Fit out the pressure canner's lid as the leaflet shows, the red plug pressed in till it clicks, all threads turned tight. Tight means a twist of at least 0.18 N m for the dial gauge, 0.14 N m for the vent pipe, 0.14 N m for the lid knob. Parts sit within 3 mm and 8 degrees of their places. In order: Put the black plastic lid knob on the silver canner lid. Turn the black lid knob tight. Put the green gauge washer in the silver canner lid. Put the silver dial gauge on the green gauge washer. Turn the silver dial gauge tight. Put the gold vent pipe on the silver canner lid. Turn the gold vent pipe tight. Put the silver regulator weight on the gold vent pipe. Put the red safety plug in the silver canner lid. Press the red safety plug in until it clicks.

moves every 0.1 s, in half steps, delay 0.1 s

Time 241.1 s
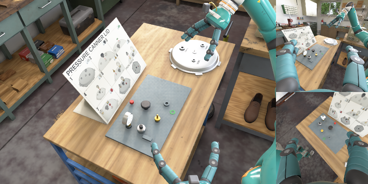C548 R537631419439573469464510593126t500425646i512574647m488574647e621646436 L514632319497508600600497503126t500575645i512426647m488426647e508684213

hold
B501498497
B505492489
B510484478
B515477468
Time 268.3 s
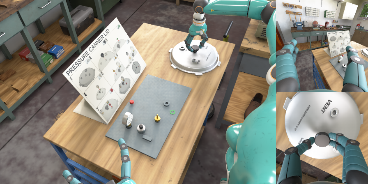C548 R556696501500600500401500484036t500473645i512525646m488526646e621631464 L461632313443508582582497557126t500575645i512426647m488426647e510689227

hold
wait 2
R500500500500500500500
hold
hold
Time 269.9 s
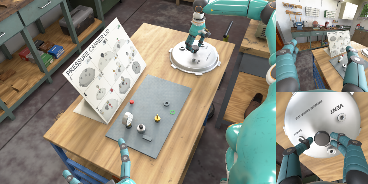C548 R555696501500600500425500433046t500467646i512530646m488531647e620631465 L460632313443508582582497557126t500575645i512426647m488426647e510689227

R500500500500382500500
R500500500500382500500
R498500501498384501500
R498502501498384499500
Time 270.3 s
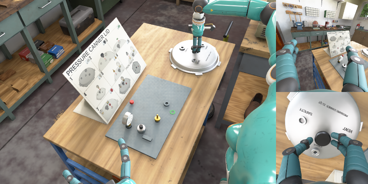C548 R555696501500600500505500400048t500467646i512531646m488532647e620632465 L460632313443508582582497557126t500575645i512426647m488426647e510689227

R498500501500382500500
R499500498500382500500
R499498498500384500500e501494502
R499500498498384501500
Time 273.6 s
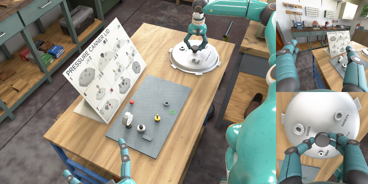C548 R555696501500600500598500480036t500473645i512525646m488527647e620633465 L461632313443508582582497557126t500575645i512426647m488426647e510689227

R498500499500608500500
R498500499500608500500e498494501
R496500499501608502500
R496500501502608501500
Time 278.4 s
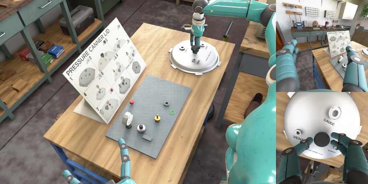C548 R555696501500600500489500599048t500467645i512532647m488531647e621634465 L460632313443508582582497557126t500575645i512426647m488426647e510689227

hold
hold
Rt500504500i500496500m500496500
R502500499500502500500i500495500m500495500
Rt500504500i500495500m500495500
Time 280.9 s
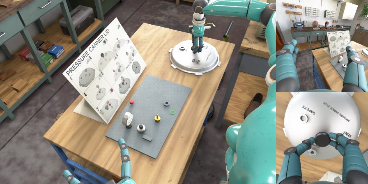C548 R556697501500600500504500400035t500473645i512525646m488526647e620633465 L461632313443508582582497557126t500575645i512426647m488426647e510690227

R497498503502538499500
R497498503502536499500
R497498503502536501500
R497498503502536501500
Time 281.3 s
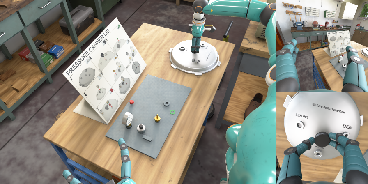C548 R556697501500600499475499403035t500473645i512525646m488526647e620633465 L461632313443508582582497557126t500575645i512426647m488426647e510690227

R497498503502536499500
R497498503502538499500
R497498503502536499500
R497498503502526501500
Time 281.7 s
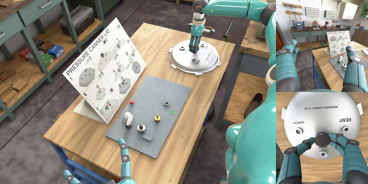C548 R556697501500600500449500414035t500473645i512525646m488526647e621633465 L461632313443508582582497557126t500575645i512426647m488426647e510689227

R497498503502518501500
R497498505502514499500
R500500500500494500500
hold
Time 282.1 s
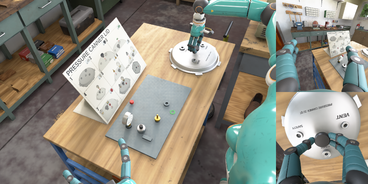C548 R556697501500600500437500422035t500473645i512524646m488526647e621633465 L461632313443508582582497557126t500575645i512426647m488426647e510689227

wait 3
Rt500510497i500492498m500490497
Rt500501500i500499500m500499500
R498500501500498500500t500499500i500502500m500501500
R499496502t500498500i500503500m500503500
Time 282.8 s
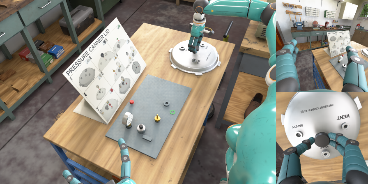C548 R556697501500600500441500419036t500472645i512524646m488526647e621633465 L460632313443508582582497557126t500575645i512426647m488426647e510690227

R498474501t500497500i500504500m500504500
R496450493502500501500t500497500
R485450458515492508500i500504500m500503500
R473462425527484515500
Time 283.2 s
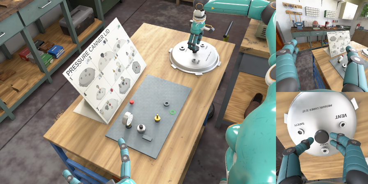C548 R555691500499600500442500419043t500469645i512528646m488530647e621631464 L460632313443508582582497557126t500575645i512426647m488426647e510690227

R465482398532476517500i500503500
R456500384533472519500
R455512380526472515500
R453514380516470510500
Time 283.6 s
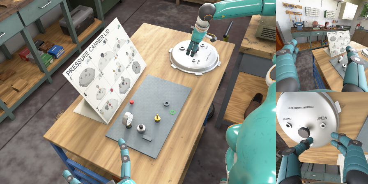C548 R547686480485596523455514412047t500468645i512531646m488531647e630621460 L461632313443508582582497557126t500575645i512426647m488426647e510690227

R450516383506470505500
R449514386498470501500
R447514388495472497500e420560524
R444514390495472497500e405560518
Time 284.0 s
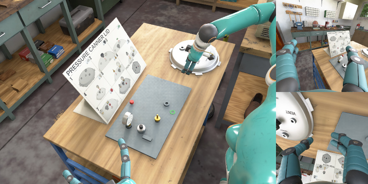C548 R537689454475594525474518405047t500468645i512532646m488532647e622630464 L460632313443508582582497558126t500575645i512426647m488426647e510689227

R446516389493470490500e386566509
R449518388488472481500e369562496
R453518387486472473500
R458518387484472469500
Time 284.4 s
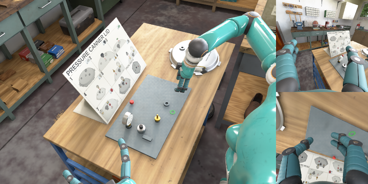C548 R525693430479597514497514401047t500468645i512532646m488532647e597644466 L460632313443508582582497558126t500575645i512426647m488426647e510689227

R468516407486478473500
R480510433488484481500
R488506460492490488500
R494504479496496493500
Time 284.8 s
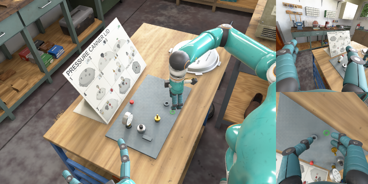C548 R519696409497600502516503401047t500468645i512532646m488532647e573651459 L460632313443508582582497558126t500575645i512426647m488426647e510689227

R497502490
hold
R500500500500500500500
hold
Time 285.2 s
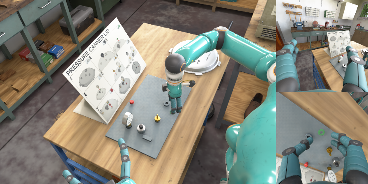C548 R518697406500600500517500402047t500468645i512532646m488532647e570652457 L460632313443508582582497557126t500575645i512426647m488426647e510689227

hold
R500512500t500506500i500494500m500493500
R501524502t500511500i500488500m500488500
R501534502500498500500t500511500m500488500
R502540501t500511500i500489500m500489500
R502536499t500505499i500496499m500495499
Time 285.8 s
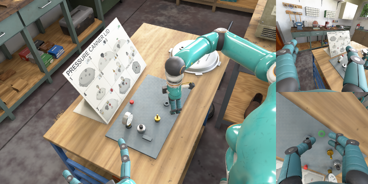C548 R518701406501600500518500402030t500476645i512523647m488523647e571654457 L460632313443508582582497557126t500575645i512426647m488426647e510689227

R500526500t500502500i500498500m500497500
R500514500t500503499i500497499m500496499
Rt500511496i500491497m500491497
Rt500501500i500499500m500499500
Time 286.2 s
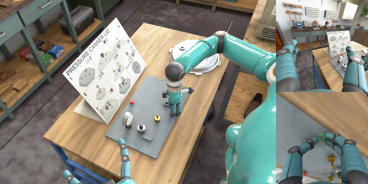C548 R518707406501600500518500402019t500481645i512518646m488517646e572658457 L460632313443508582582497557126t500575645i512426647m488426647e510689227

Rt500507498i500495499m500494498
Rt500495503i500504502m500504502
R498502501t500502500i500498500m500498500
R498506501498500501500t500495502i500502501m500504501
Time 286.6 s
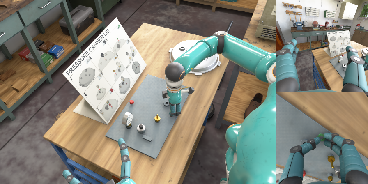C548 R518707406500600500518500402010t500486644i512514646m488513646e572658457 L460632313443508582582497557126t500575645i512426647m488426647e510689227

R500508500m500503501
R500506500i500502501
hold
Rt500498501m500503501
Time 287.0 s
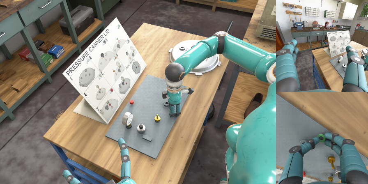C548 R518708406500600500518500402013t500484645i512515646m488514646e572658457 L461632313443508582582497557126t500575645i512426647m488426647e510689227

R500500500t500497501
Rm500504501
Rt500497501
Rt500498501
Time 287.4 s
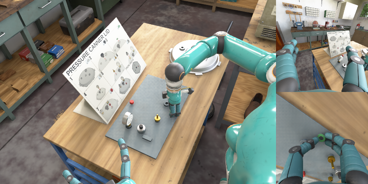C548 R518708406500600500518499402016t500483645i512516646m488516646e572658457 L460632313443508582582497557126t500575645i512426647m488426647e510690227

hold
Rt500499501
Rt500505500i500495500m500496500
Rm500495500
Rt500506500
Rt500505500i500495500m500495500
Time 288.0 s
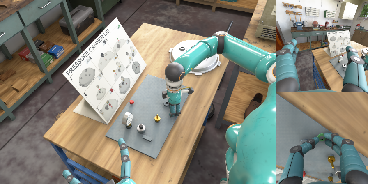C548 R518708406500600500518500402012t500485646i512513647m488515647e572658457 L460632313443508582582497557126t500575645i512426647m488426647e510689227

Rt500505500i500499500m500495500
Rt500506500m500495500
Rt500501500m500495500
Rt500503498i500496498m500497498
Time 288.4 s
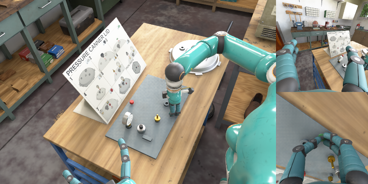C548 R518708406500600500518500402005t500489646i512512647m488511648e572658457 L461632313443508582582497557126t500575645i512426647m488426647e510689227

Rt500506496i500493497m500495497
Rt500507497m500495497
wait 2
R501476504
R502448514
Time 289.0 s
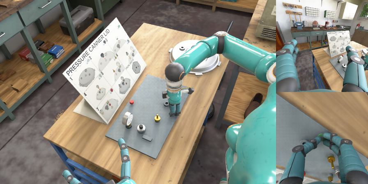C548 R518708406500600500518500402005t500489646i512511647m488510647e572658457 L460632313443508582582497557126t500575645i512426647m488426647e510689227

R507436550
R514442588
R518452609
R519464619
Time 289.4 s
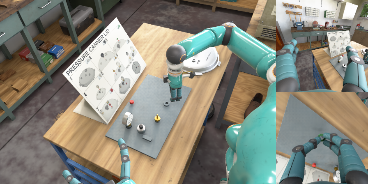C548 R520694420500600500518500402005t500489646i512511647m488510647e578650461 L460632313443508582582497557126t500575645i512426647m488426647e510689227

R521474623
R521478623
R521484625
R519490624
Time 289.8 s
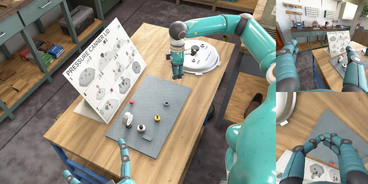C548 R524688447500600499518499402005t500489646i512511647m488510647e594643466 L460632313443508582582497557126t500575645i512426647m488426647e510690227

R519494626
R521496625
R521504625
R521510623
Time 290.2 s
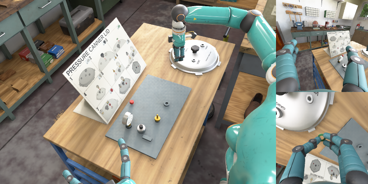C548 R529687475500600499518499402005t500489646i512511647m488510647e602640466 L460632313443508582582497557126t500575645i512426647m488426647e510690227

R521514623
R516516616502500499500
R513514592
R509512564
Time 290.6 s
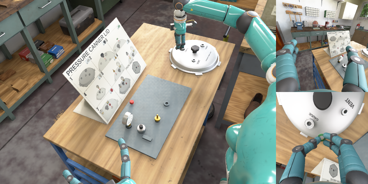C548 R533690501500600498518498402005t500489646i512511647m488510647e599641466 L460632313443508582582497557126t500575645i512426647m488426647e510689227

R505506538
R502504520
hold
hold
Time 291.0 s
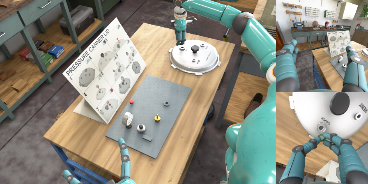C548 R534692508500600499518499402005t500489646i512511647m488510647e595642466 L460632313443508582582497557126t500575645i512426647m488426647e510689227

hold
hold
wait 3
R513508502502500499500
R526516503503502497500
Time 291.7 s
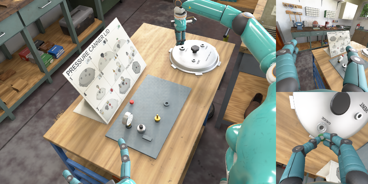C548 R534692508500600500518500402005t500489646i512511647m488510647e595642466 L460632313443508582582497557126t500575645i512426647m488426647e510689227

R526518503503502497500
R517518501
R508514500502500499500
R502510499
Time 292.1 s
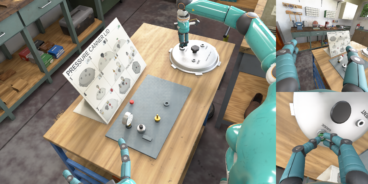C548 R539695509502600502517502402005t500489646i512511647m488510647e600643466 L461632313443508582582497557126t500575645i512426647m488426647e510689227

hold
hold
hold
R500502500
R500504500
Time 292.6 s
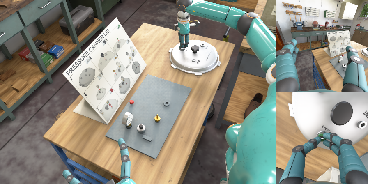C548 R539697509502600502517502402005t500489646i512511647m488510647e600643466 L460632313443508582582497557126t500575645i512426647m488426647e510689227

R500508500
hold
R500500500
hold
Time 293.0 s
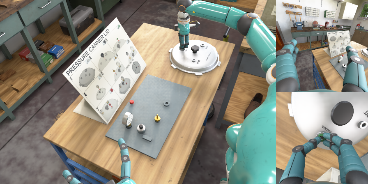C548 R539697509502600503517502402005t500489646i512511647m488510647e600644466 L460632313443508582582497557126t500575645i512426647m488426647e510689227

hold
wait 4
R500500500500498500500t500504498i500497499m500498499
Rt500494499i500506500m500507500
R500496500t500484499i500515500m500516500
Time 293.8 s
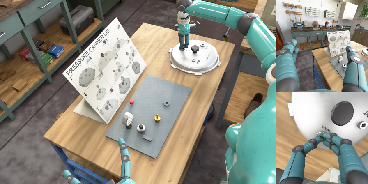C548 R539697509502600502518502402005t500489646i512511647m488510647e600644466 L460632313443508582582497557126t500575645i512426647m488426647e510689227

R496474495t500482500i500516500m500517500
R489450485503498503500
R474454456512490511500
R458468425518484520500i500503500
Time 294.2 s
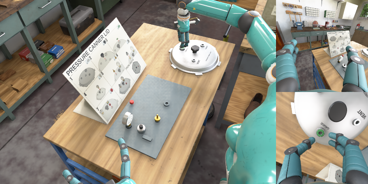C548 R537690506499600505520505402037t500472645i512526647m488526646e601641466 L460632313443508582582497557126t500575645i512426647m488426647e510689227

R450480404523480522500
R440486393526476524500
R436490386523474520500
R436492386517474516500
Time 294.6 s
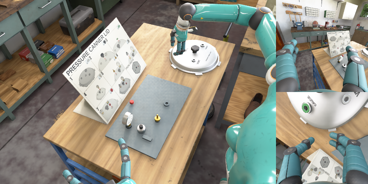C548 R525686485481596522533527409040t500471645i512528647m488528646e610638466 L461632313443508582582497557126t500575645i512426647m488426647e510690227

R434492386510474512500
R435494388504476507500
R433494389499476504500
R433494389499474502500e417520489
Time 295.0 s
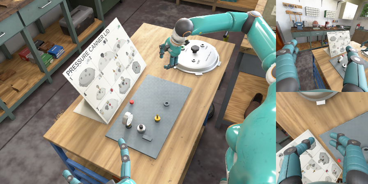C548 R511684460470592524546536419040t500471645i512528647m488528646e602642466 L460632313443508582582497558126t500575645i512426647m488426647e510689227

R433494391498474501500
R435494390496474501500
R435496390497476497500
R433494389497476490500
